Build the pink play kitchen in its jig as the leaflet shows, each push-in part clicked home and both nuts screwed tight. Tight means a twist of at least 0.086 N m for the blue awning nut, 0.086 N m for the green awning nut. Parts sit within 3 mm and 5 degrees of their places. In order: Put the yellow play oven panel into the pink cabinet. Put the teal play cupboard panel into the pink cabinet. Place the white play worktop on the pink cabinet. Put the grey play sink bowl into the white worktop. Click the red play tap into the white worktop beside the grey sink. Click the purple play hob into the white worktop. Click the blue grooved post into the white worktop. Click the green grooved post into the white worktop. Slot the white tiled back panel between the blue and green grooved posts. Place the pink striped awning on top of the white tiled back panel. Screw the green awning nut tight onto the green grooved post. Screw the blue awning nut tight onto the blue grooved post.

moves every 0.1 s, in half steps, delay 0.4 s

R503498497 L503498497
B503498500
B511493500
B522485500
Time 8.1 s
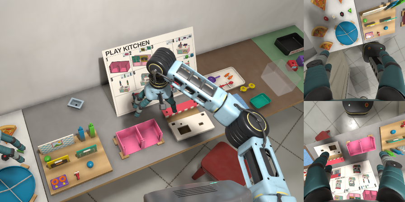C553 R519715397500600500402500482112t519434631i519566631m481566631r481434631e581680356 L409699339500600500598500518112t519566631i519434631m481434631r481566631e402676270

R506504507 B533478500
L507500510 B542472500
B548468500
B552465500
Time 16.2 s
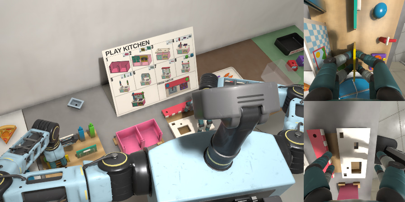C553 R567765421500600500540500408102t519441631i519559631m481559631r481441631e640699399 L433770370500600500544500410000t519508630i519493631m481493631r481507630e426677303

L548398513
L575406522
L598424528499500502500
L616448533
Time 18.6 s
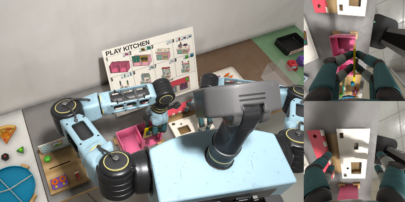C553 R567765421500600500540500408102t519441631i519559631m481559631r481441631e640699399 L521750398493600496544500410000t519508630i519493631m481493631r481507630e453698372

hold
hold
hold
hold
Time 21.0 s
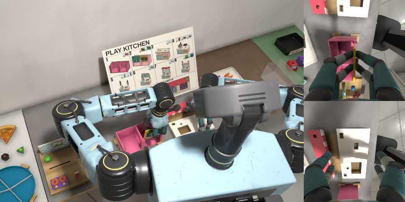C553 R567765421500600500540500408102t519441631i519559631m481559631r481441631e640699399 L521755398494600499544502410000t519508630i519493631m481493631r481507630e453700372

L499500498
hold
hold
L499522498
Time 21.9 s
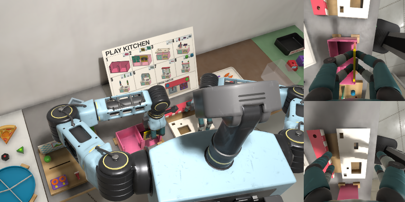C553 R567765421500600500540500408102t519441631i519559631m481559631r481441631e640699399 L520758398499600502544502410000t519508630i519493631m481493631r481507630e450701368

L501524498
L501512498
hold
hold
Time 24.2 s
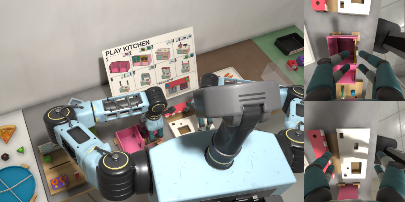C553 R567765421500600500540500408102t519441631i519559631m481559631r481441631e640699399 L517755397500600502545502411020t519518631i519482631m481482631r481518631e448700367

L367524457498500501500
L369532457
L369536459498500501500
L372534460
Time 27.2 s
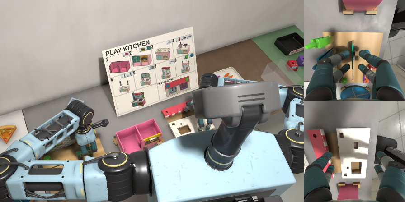C553 R567765421500600500540500408102t519441631i519559631m481559631r481441631e640700399 L459760382500600500544500410020t519518631i519482631m481482631r481518631e424684317

L501510498
hold
Lt500494500i500505500m500505500r500496500
hold
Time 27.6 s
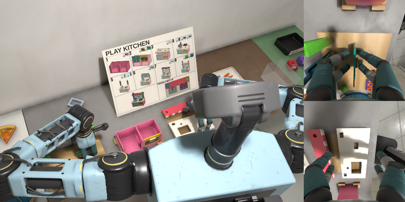C553 R567765421500600500540500408102t519441631i519559631m481559631r481441631e640700399 L458769383500600500544500410020t519518631i519482631m481482631r481518631e425686320

Lt500494500i500505500r500496500
Lt500494500i500505500m500505500r500496500
Lt500494500i500505500m500505500r500496500
Lt500494500i500505500r500496500
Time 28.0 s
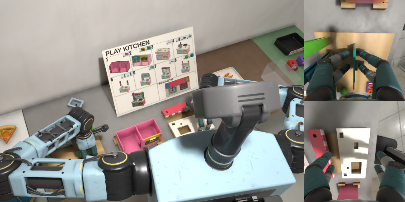C553 R567765421500600500540500408102t519441631i519559631m481559631r481441631e640700399 L458770383500600500544500410018t519517631i519483631m481483631r481517631e425687320

Li500505500m500505500r500496500
Lt500499499i500500499m500499500r500496500
Li500500499m500499500r500496500
Lr500496500
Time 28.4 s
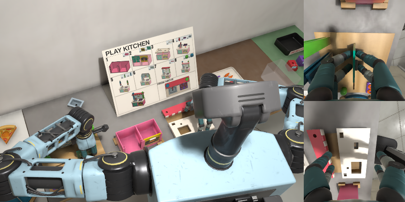C553 R567765421500600500540500408102t519441631i519559631m481559631r481441631e640700399 L458770383500600500544500410003t519509631i519489631m481489631r481512631e425687320

L502498499t500496498i500505498m500506498r500497498
L502488499t500491496i500513495m500514494r500491495
L502476499t500487494i500520491m500520490r500485491
L504456499t500487494i500520490m500520490r500483491
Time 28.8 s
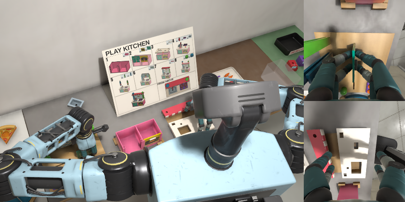C553 R567765421500600500540500408102t519441631i519559631m481559631r481441631e640700399 L458770383500600500544500410002t519508632i519489631m481489631r481508631e425687320

L510440499i500519491
L532424501499500502500m500518491
L558418506
L584426511497500505500e502506558
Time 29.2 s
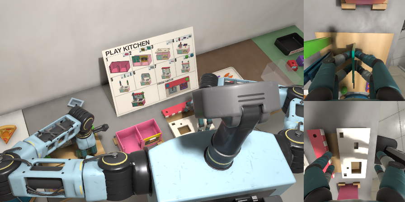C553 R567765421500600500540500408102t519441631i519559631m481559631r481441631e640700399 L458769383500600500544500410000t519506631i519491631m481491631r481506630e425686319

L602440514497500505500e509518583
L613456515495500506500e518526605
L619470516497500505500e526532613
L621482515497500505500e539534622
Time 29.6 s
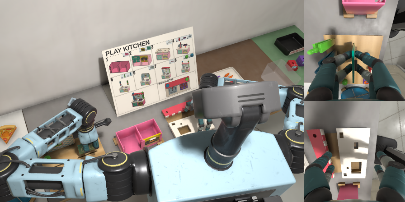C553 R567765421500600500540500408102t519441631i519559631m481559631r481441631e640700399 L462758383500600500544500410000t519506631i519491631m481492631r481506630e424685319

L621492515e549534619
L608502513499500502500e553532605
L590508509499500502500e550526586
L562508507
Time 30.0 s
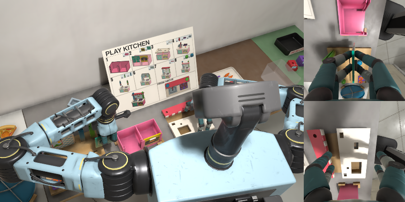C553 R567765421500600500540500408102t519441631i519559631m481559631r481441631e640699399 L479749386496600498544500410000t519506631i519491631m481492630r481506630e426688334

L540508503
L521506500
L508508498
L501506498
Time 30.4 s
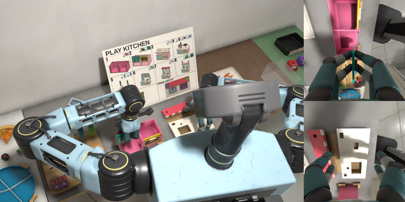C553 R567765421500600500540500408102t519441631i519559631m481559631r481441631e640699399 L498749389494600497545500410000t519506631i519491631m481492630r481506630e435694352

hold
hold
hold
hold
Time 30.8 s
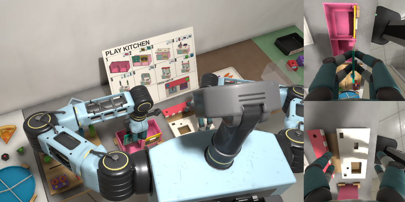C553 R567765421500600500540500408102t519441631i519559631m481559631r481441631e640699399 L503751389494600497544500410000t519506631i519491631m481492630r481506630e438695357

hold
L499500498
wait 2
L499502498502500499500
L501506498504502501500
L501510498507502502500
L503512497507502502500
L501512498504502501500
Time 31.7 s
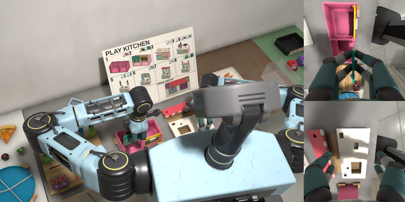C553 R567765421500600500540500408102t519441631i519559631m481559631r481441631e640699399 L503751389494600497544500410000t519506631i519491631m481492630r481506630e438695357

L501512498i500520490
L504510499
L504508499
L502508499501500498500
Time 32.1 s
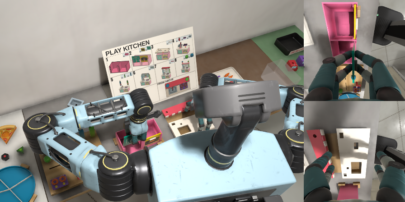C553 R567765421500600500540500408102t519441631i519559631m481559631r481441631e640699399 L503753389493600500544503410000t519506631i519491631m481492630r481506630e438696356

L499508498503500495500
L497508497504500493500
L494506495506500492500
L494504495505500490500
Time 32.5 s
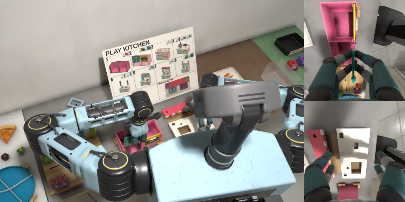C553 R567765421500600500540500408102t519441631i519559631m481559631r481441631e640699399 L503755389493600501543503410000t519506631i519491631m481492630r481506630e438697356

hold
hold
hold
hold
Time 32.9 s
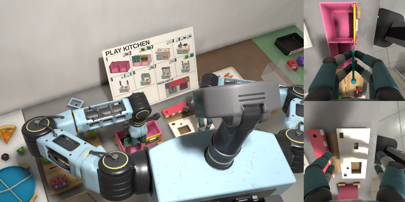C553 R567765421500600500540500408102t519441631i519559631m481559631r481441631e640699399 L503756389496600502543504410000t519506631i519491631m481492630r481506630e436697354

L501522498
L501544498
L499564498
L499566496
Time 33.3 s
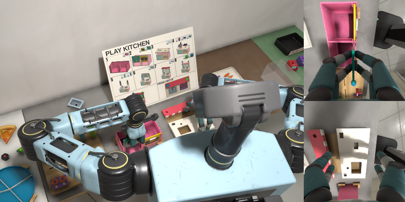C553 R567765421500600500540500408102t519441631i519559631m481559631r481441631e640699399 L502756389500600504543504410000t519506631i519491631m481492630r481506630e435697352

L499556498
L501540496
L501524498
L501512498
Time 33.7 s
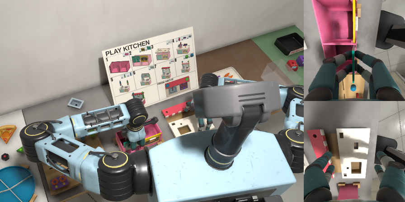C553 R567765421500600500540500408102t519441631i519559631m481559631r481441631e640699399 L502764389499600504543504410000t519506631i519491631m481492630r481506630e436699351

hold
hold
Lt500491496i500515492m500514493r500488494
Lt500497499i500505498m500505498r500496498
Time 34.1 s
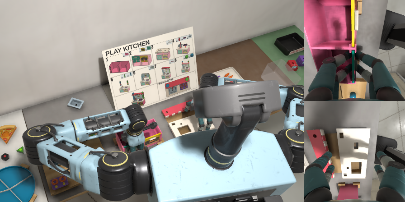C553 R567765421500600500540500408102t519441631i519559631m481559631r481441631e640699399 L502770389499600504543504410000t519506631i519491631m481492630r481506630e436702351

Lt500501500i500499500m500499500r500501500
Lt500503500i500497500m500497500r500503500
Lt500505500i500495500m500495500r500505500
Lt500511500i500490500m500490500r500511501
Li500493500m500492500r500509501
Lt500506500i500496500m500496500
Lr500502500
hold
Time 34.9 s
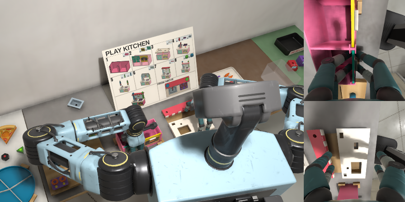C553 R567765421500600500540500408102t519441631i519559631m481559631r481441631e640699399 L502771389500600504543504410005t519509631i519488631m481489631r481509630e437703351

R499502498 L499496498
R495512497 L499482498
R490524495 L500462500
R486534494 L495434506500506500500
R485538492500500500500 L485416513500510500500t500506500i500494500m500494500r500506500
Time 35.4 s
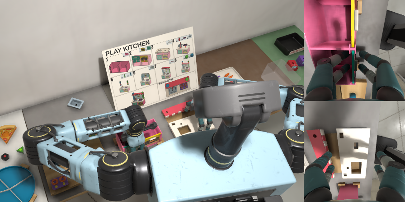C553 R567765421500600500540500408102t519441631i519559631m481559631r481441631e640699399 L502771389500600504543504410020t519518631i519482631m481482631r481518631e437703351

R488540493 L461412532498518501500t500518500i500482500m500482500r500518500e482450497
R494538495 L438420553498524501500t500518500i500482500m500482500r500518500
R498530499 L417440574498528501500r500514500
R499520498t500505500i500495500m500495500r500505500 L405462583498530501500
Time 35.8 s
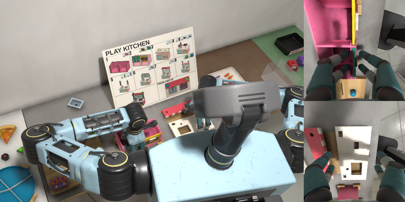C553 R566768421500600500540500408102t519441631i519559631m481559631r481441631e638701399 L502766389500600504543504410020t519518631i519482631m481482631r481518631e436701351

R501510498 L398484588498530501500
R501504498t500505500i500495500m500495500r500505500 L396500588498530501500
Rt500505500i500495500m500495500r500505500 L397512590500530500500
Rt500505500i500495500m500495500r500505500 L399522590501530502500
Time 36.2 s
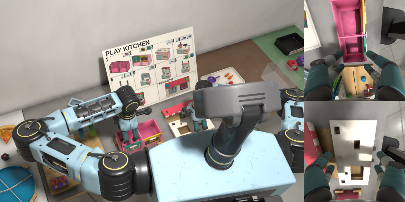C553 R564774420500600500540500408102t519441631i519559631m481559631r481441631e636704399 L494753397500600503531503405054t519536631i519466631m481466631r481534631e433693349

Rt500505500i500495500m500495500r500505500 L398528588501530502500
Rt500501500i500499500m500499500r500501500 L400534587501530502500
Rt500509501i500486501m500486501r500513501 L400538585501530502500
Rt500519501i500472500m500472500r500527500 L402542587501530504500e539512555
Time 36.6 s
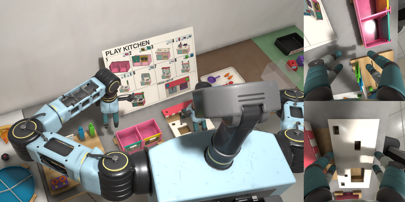C553 R564776420500600500540500408090t519447631i519553631m481553631r481446631e636704399 L477751411501600501514501401057t519537631i519463631m481463631r481537631e432691348

Rt500526499i500462497m500462497r500538497 L402546585501530504500e549508567
L405550583501530504500e565516573
Ri500463496m500463496 L419548571503528503500e570518576
R501496498 L434544559503522503500
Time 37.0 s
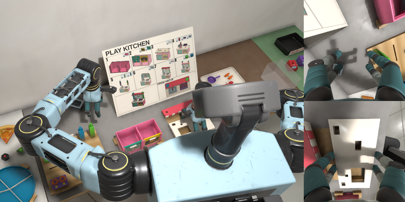C553 R564776420500600500540500408086t519449631i519552631m481552631r481449631e636704399 L460757426502600500497500400058t519537631i519463631m481463631r481537631e435693354

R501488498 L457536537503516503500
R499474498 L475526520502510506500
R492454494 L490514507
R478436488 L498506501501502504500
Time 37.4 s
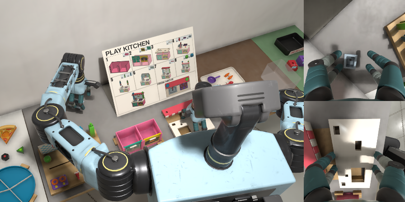C553 R564776420500600500540500408084t519451631i519550631m481550631r481451632e636704399 L444765440502600499480499402058t519537631i519463631m481463631r481537631e444695365

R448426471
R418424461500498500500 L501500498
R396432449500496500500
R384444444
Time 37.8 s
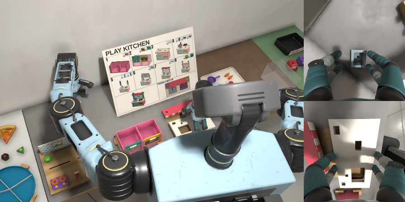C553 R564772420500600500540500408084t519451631i519550631m481550631r481451632e637703399 L438770445501600499473500404058t519537631i519463631m481463631r481537631e453697372

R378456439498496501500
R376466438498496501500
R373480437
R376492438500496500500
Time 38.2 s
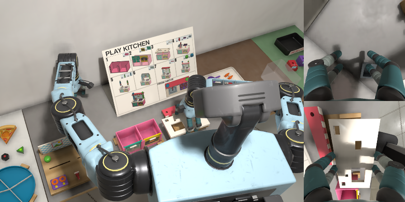C553 R553761415500600501541501409084t519451631i519550631m481550631r481451632e629701403 L438770446500600500473500404058t519537631i519463631m481463631r481537631e453697373

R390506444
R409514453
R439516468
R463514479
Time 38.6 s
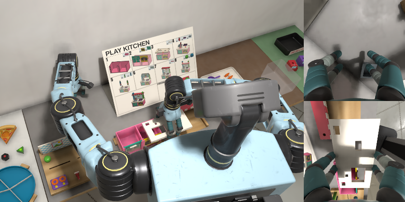C553 R532754405500600500542499409084t519451631i519550631m481550631r481451632e609701406 L437770446500600500473500404058t519537631i519463631m481463631r481537631e453697373

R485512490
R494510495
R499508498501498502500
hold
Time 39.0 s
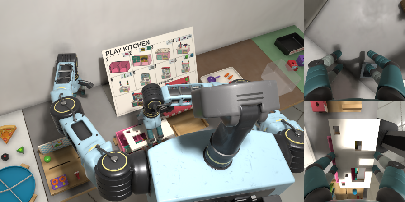C553 R516756397501600500544499410084t519451631i519550631m481550631r481451632e592702403 L437770446500600500473500404058t519537631i519463631m481463631r481537631e453697373

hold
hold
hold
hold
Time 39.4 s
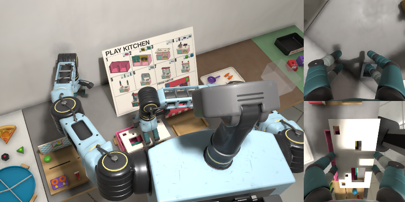C553 R513758396500600500544499410084t519451631i519550631m481550631r481451632e589703402 L437770446500600500473500404058t519537631i519463631m481463631r481537631e453697373

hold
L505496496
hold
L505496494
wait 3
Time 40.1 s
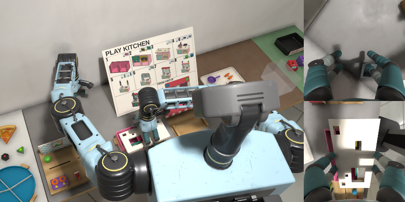C553 R513758396500600500545500410084t519451631i519550631m481550631r481451632e589703402 L438770446500600500473500404058t519537631i519463631m481463631r481537631e453697373

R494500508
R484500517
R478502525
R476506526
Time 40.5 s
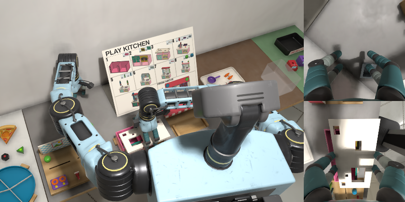C553 R513758396500600500544500410084t519451631i519550631m481550631r481451632e589703402 L438770446500600500473500404058t519537631i519463631m481463631r481537631e453697372

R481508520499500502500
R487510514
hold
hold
